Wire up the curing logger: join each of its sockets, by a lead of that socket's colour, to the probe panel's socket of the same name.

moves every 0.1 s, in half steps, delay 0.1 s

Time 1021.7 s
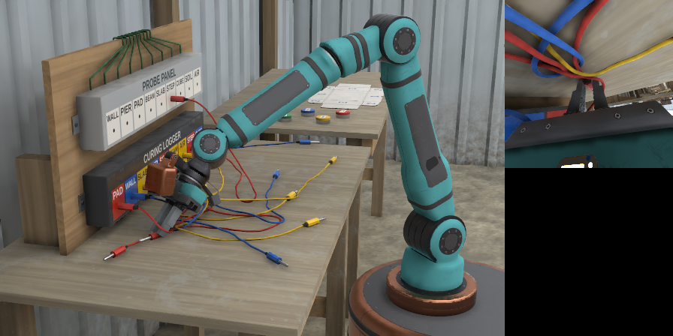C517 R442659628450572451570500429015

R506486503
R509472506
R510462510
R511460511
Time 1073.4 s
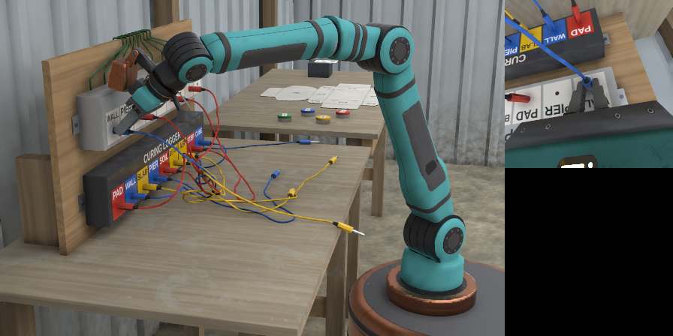C517 R424600633432571519473500404014

R503496503500500500540
R502496501500500500523
hold
hold
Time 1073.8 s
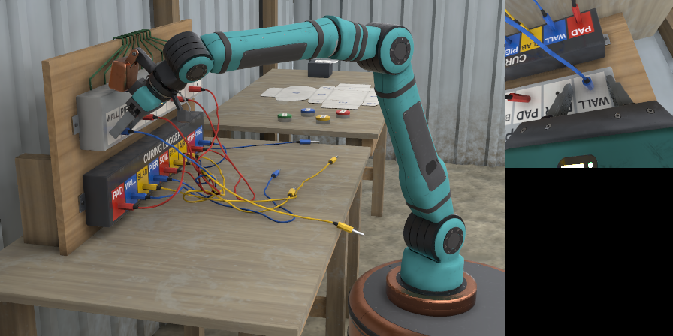C517 R424600633433571519473500404062

R509490502498502501500
R524474504498508501500
R552458508500518500500
R588448524500534500500
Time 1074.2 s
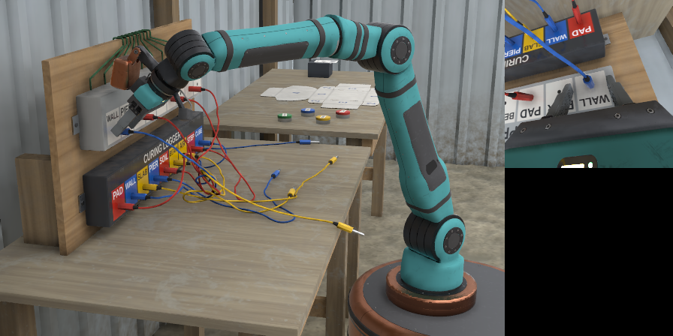C517 R427597634433571521469500405062

R620454541500548500500
R644472563500560500500
R655494579500566500500
R657516588501568497500
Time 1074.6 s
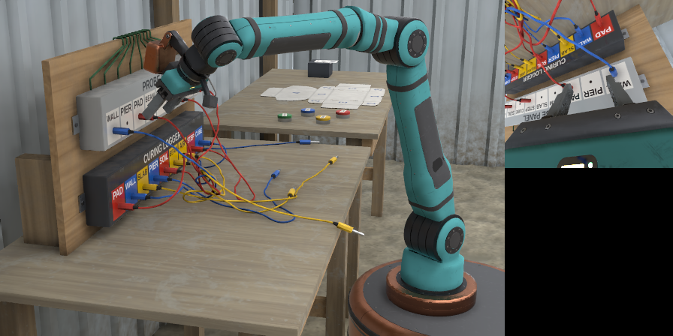C517 R447592641441571538445499417062

R653530593500568497500
R647544596500566497500
R643552598501564499500
R640560600501564498500
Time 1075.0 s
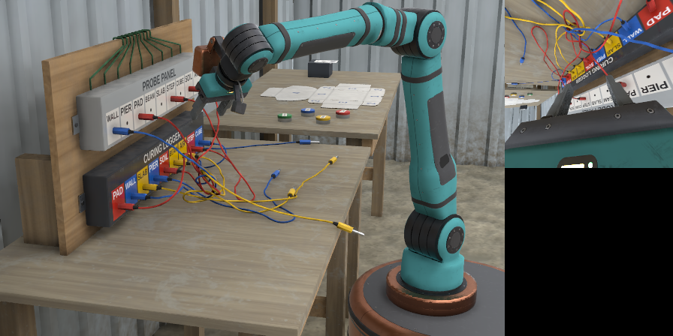C517 R473597657461572558416499445062

R639564599501562498500
R637566598499562497500
R634564595499560497500
R622560588499558498500
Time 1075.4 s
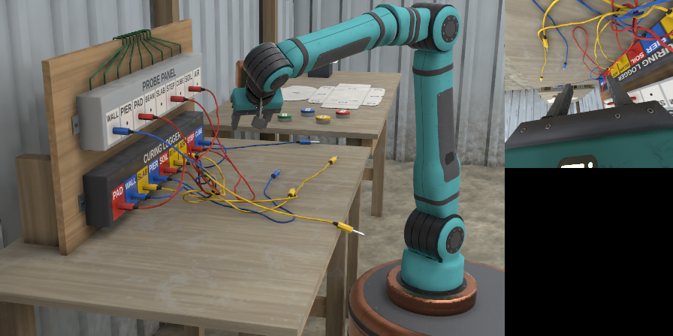C517 R500610676488572568401499484062

R603552574500550498500
R576538554500542498500
R552524536500530498500
R527512519500520498500
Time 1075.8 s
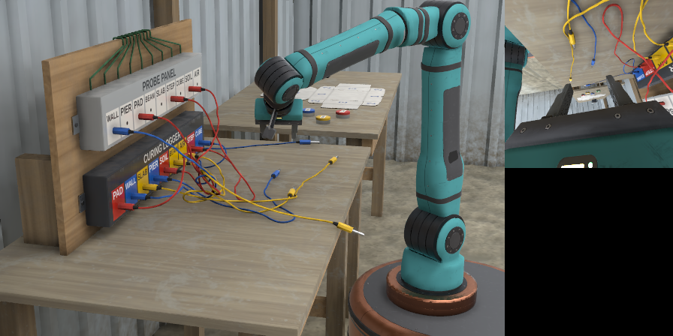C517 R515618686507572569401499510062

hold
hold
hold
R509514521498504500470
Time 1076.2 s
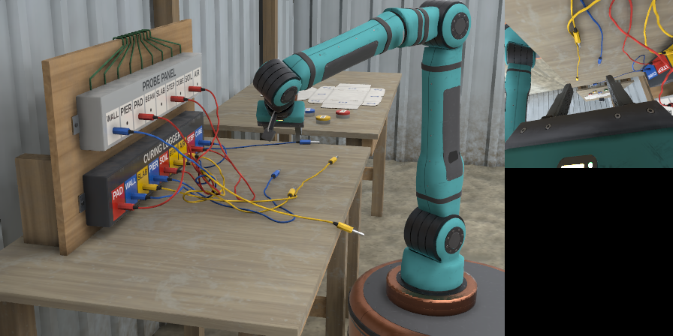C517 R516619687510572569401500515062

R518532540498508500500
R530554564500512500500
R537568577500514500500
R540580582500514500500
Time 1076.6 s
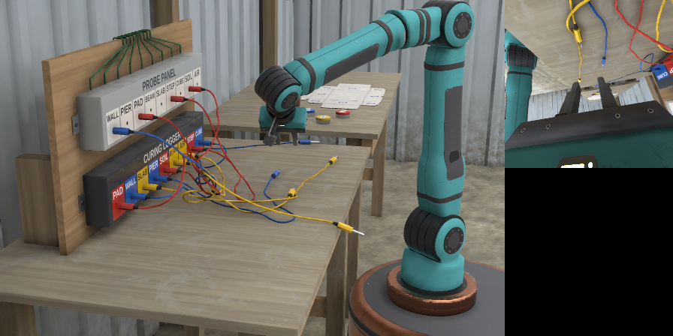C517 R520627696514572568402500521032

R538586576500514500500
R523596536500510500500
R504602491500506500500
R492600465
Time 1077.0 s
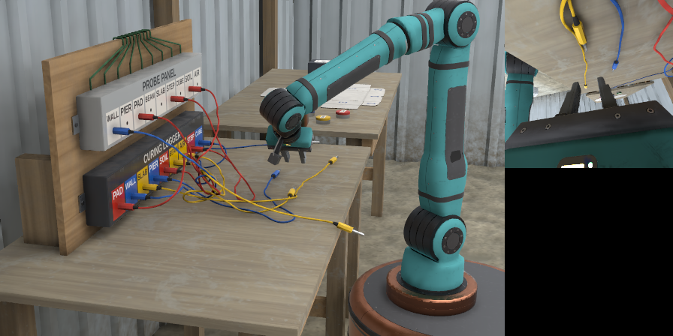C517 R525644704519572567404500527032

R492588463
R495566476
R498544486
R501524496
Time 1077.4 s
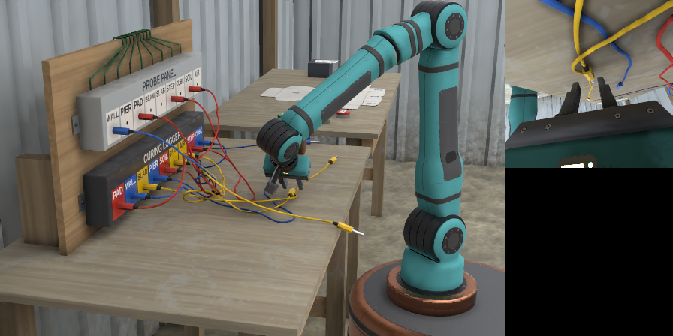C517 R523657699519572567404500527032

hold
R500500500
hold
hold
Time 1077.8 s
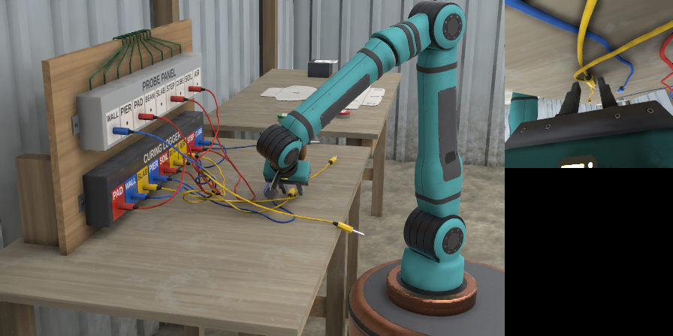C517 R523659698519572567404500527032

hold
hold
R503498503500500500475
hold
hold
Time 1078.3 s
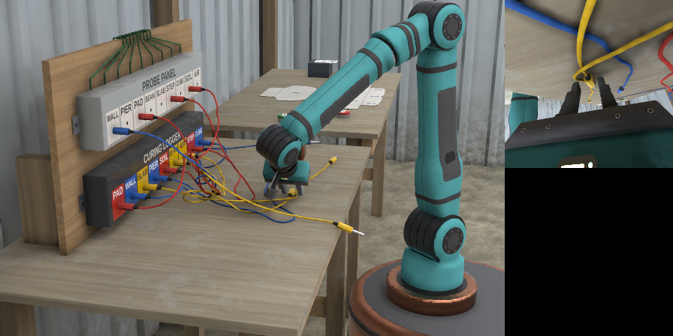C517 R523659699519572567404500527031

hold
hold
hold
R501492502
